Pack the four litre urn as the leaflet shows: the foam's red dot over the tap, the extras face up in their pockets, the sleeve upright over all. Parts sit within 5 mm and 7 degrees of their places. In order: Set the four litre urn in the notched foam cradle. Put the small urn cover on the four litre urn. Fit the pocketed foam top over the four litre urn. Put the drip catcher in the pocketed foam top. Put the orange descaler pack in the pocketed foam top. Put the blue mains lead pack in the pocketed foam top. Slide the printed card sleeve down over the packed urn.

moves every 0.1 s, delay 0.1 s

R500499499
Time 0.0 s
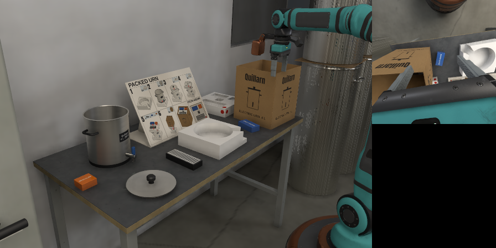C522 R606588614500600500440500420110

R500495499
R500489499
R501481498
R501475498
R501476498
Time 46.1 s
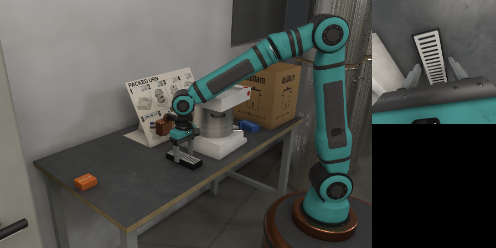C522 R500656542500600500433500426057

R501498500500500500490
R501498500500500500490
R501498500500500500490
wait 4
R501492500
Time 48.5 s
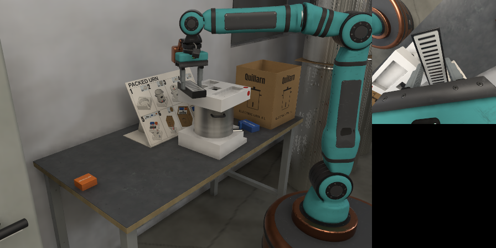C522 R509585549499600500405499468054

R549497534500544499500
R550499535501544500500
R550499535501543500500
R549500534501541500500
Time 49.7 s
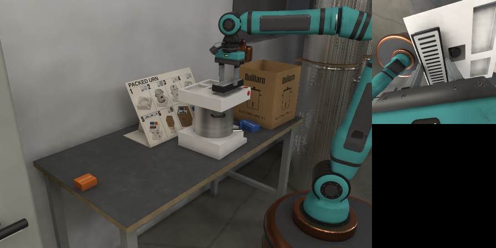C522 R545589575500600500423500564054

hold
R501501500499500496500
R502503500498500492500
R501505500498500492500
R501505500499500494500
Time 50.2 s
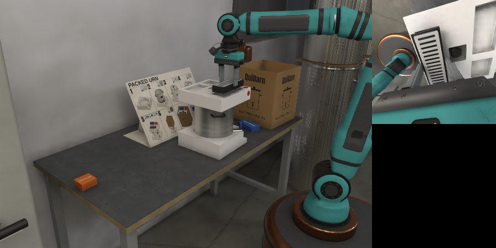C522 R545590575504600499423504564054

R499503499
R497503499
R497504499500500501500
R500506500500500503500
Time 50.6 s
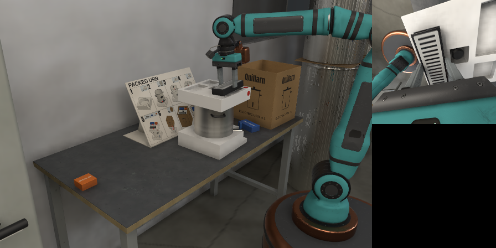C522 R545592574509600498423508564054

R503507500501500506500
R505508500502500508500
R504507499502500508500
R502504500
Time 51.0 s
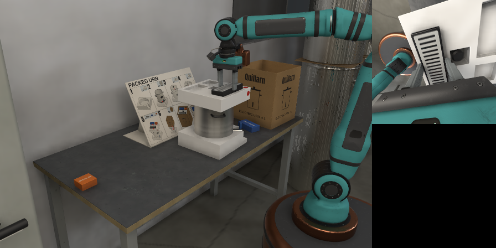C522 R545594575504600499423504564054

R501502500
hold
hold
R501499500500500501517
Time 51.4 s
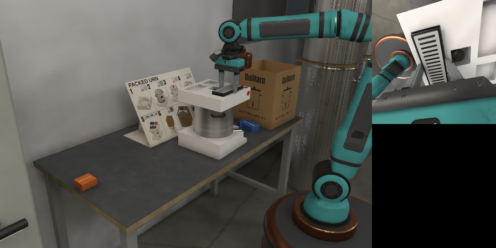C522 R545596575500600500423500564054

R501498500
hold
hold
hold
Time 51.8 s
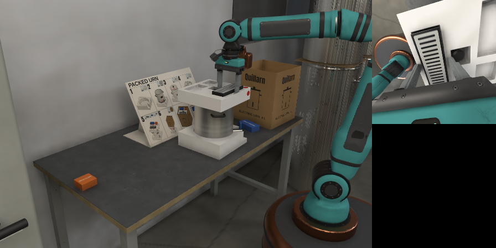C522 R545595575499600500423499564071

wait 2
R501492500
R500485499
R498475498
R492470494
R477474487
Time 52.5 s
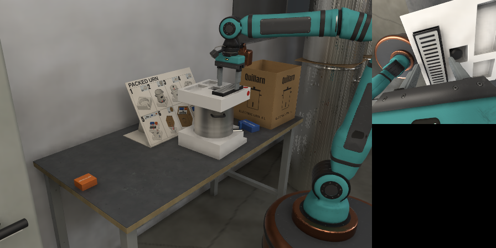C522 R545591575499600500423499564071

R462483478
R448498470
R440509465500501499500
R437518463
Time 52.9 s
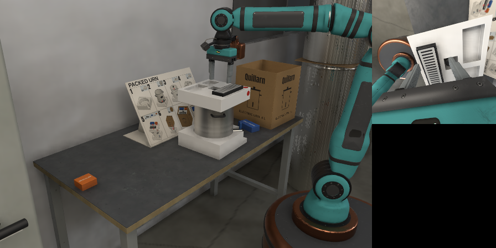C522 R534585568499600500423499564071

R436523463500501500503
R437525463
R437526463
R437526463499501501500
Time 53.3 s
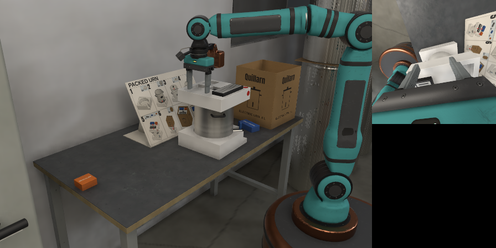C522 R512592556500600501424500565074

R437526464499501501503
R437526464
R438526464
R437526464500501500500
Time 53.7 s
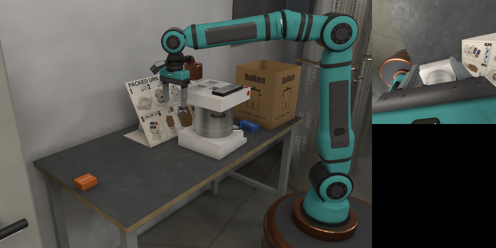C522 R489601543500600501424500565077

R437525464
R437526464
R438526465499501501500
R438526465
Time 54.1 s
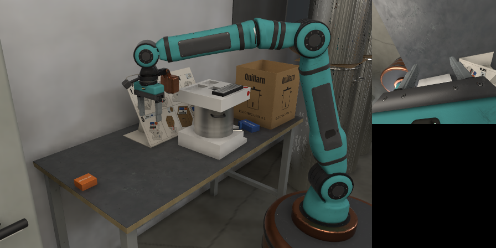C522 R470609532501600501425500566077

R437525465
R437525464500501501500
R438526464
R439529465
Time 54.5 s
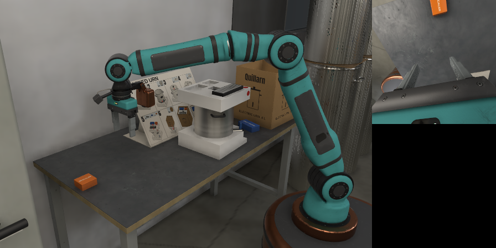C522 R445620517501600501425500567077

R441532466
R446535470499501500500
R454537474
R467537481
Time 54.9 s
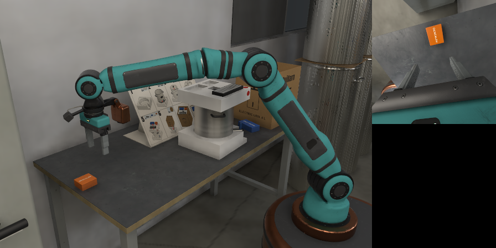C522 R424631505501600501426500567077

R479535487
R490527494
R496519498500500501500
R500509500
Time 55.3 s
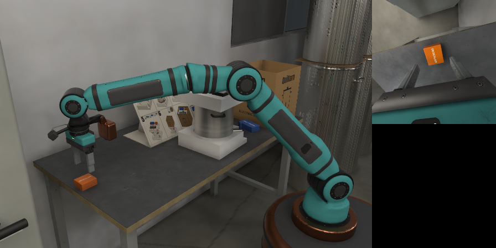C522 R414644500501600500426501568077

R501503500
hold
hold
hold
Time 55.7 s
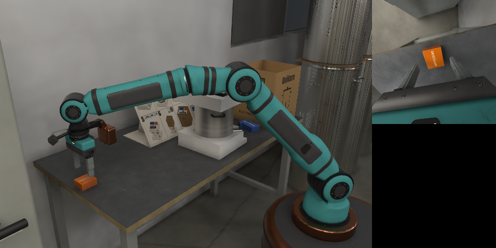C522 R414647500501600500426500568077

hold
hold
R501498501
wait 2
R501505500
R501512500
R501519500500500501500
R501521500
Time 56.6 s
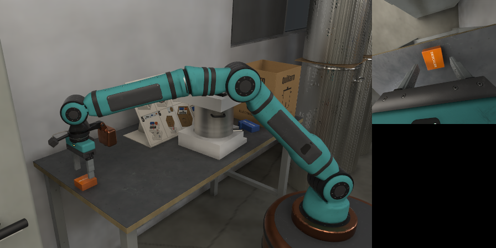C522 R414649500501600500426500568077

R501517500
R501512500
R501506500
hold
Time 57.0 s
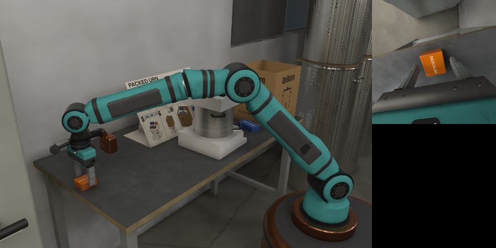C522 R414656500500600500426500568077

hold
R501498500499500500460
R501498500499500500460
R501498501500500500460
R502498500500500500460
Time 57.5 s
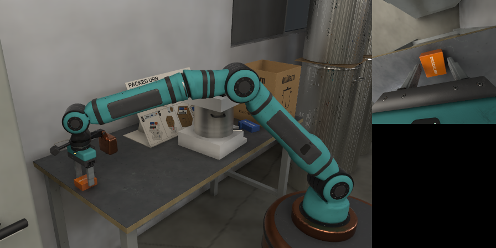C522 R414656500500600500426500568056

R502498500500500500490
R502498500500500500490
R501498500500500500490
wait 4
R501491500
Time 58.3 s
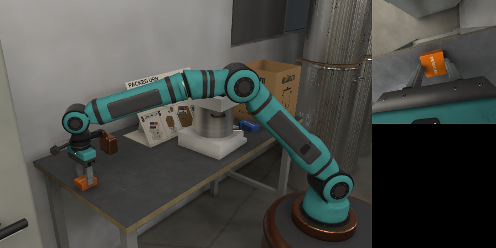C522 R414656500500600500426500568051

R501482501
R502468502
R505456504
R510442508
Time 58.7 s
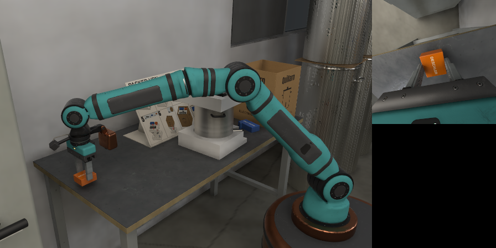C522 R414650500500600500426500568051

R517433514
R527431523500499500500
R535436531
R543445538
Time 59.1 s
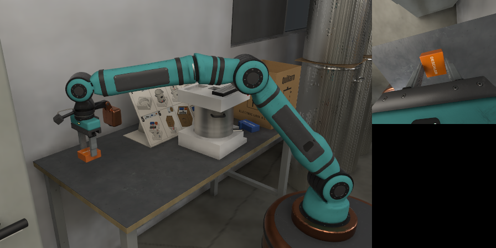C522 R420628506500600500426500567051

R548453543
R552462548
R555467550500499500500
R556471551
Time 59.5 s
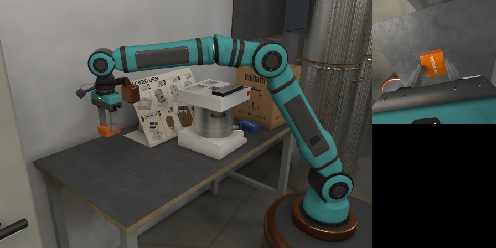C522 R436613521500600500426500567051

R557472551501499500500
R557472551
R556472551
R556472551
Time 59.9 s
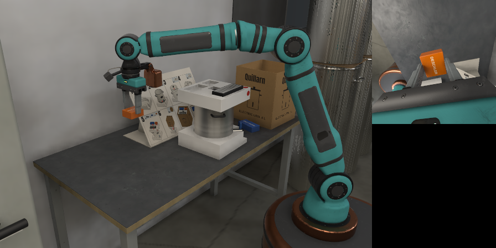C522 R456603539499600500425500566051

R556472551500499500500
R557472551
R557472551
R557473551
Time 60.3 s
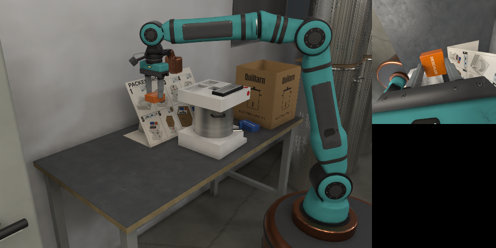C522 R475594556499600499424500565051

R556473551501499499500
R556472551
R556472552
R556472552
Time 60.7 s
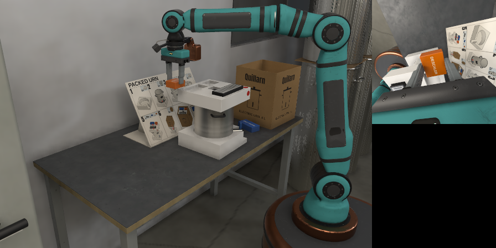C522 R494585574500600500424500565051

R557474552
R557478552501499500500
R557483552
R553497549
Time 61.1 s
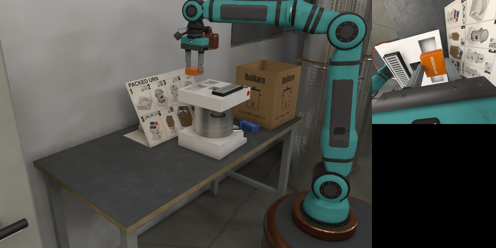C522 R513577592499600500423500564051

R547511543
R534525531
R521531519
R510529509
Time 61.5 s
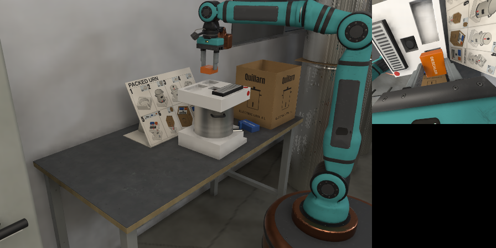C522 R529582606499600500423500564051

R504522504
R501511501
R501504500
hold
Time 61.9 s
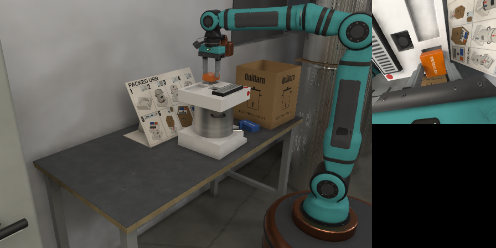C522 R530589608500600500423500564051

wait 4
R500499499
hold
hold
R501499499
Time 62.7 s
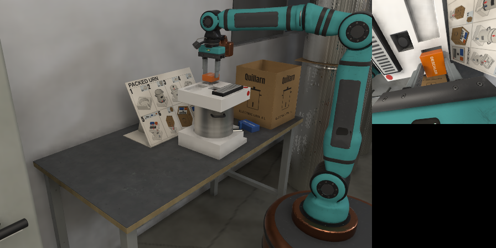C522 R530589608500600500423500564051

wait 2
R500500499499500506500
R499501498498500511500
R500502498498501512500
R502503499499501509500
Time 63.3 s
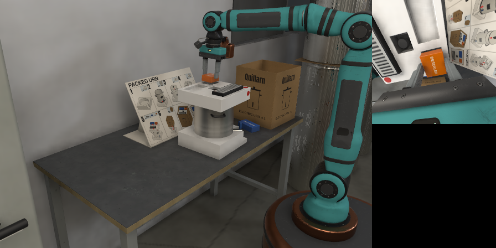C522 R529590607492600499423495564051

R503503500
R504503500
R504503500500500499500
R502505500501500497500
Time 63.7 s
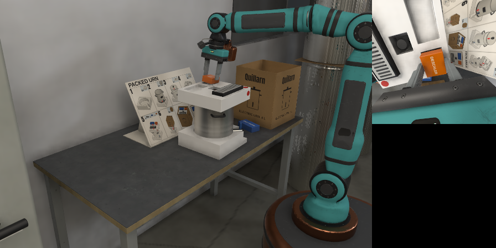C522 R530591607487599498424491565051

R500508500501500493500
R498508499501500489500
R497507499501500490500
R498504499501499493500
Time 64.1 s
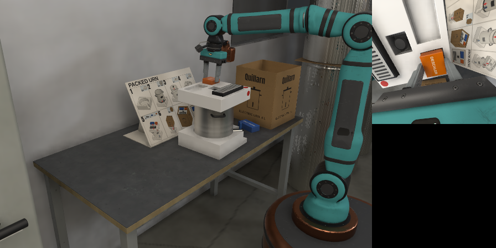C522 R530594607494600499424496565051

R501502499
R501500499500500499500
hold
hold
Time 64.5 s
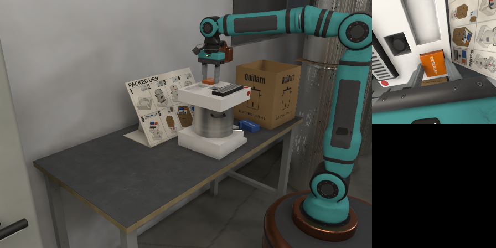C522 R529595607500600500423500564051

hold
R501498500500500500517
hold
hold
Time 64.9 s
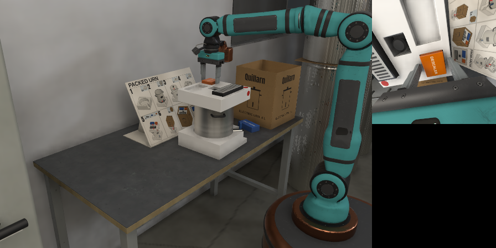C522 R529595607500600500423500564068

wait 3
R501492499
R502485500
R508477501500499500500
R517473503500497500500
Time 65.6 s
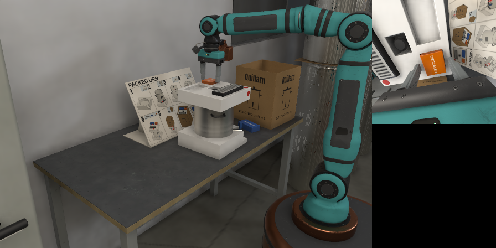C522 R529593607500600500423500564068

R534473507501492499500
R551475511503485498500
R564478514505477498500
R571481515506470497503
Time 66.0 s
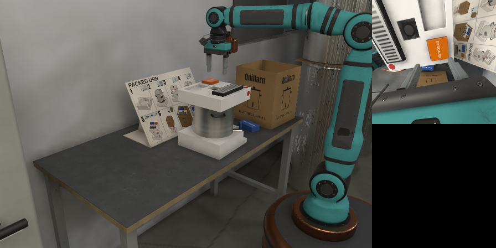C522 R539585610501600501418500558068

R573488516507467497500
R572496516507465497500
R567513516508465498500
R559531514508465499503
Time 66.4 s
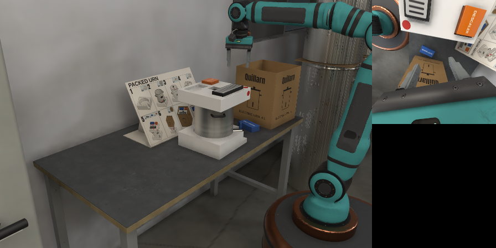C522 R563580615502600509403499524071

R547549511508465500500
R535561508508465500500
R523568506508465501500
R515572504508467502504
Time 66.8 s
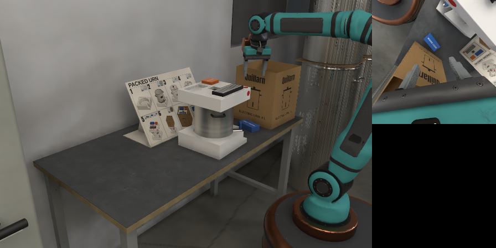C522 R581594620496599517402499481074

R509574502506474503500
R505573501505482502500
R502569500503490501500
R501563500
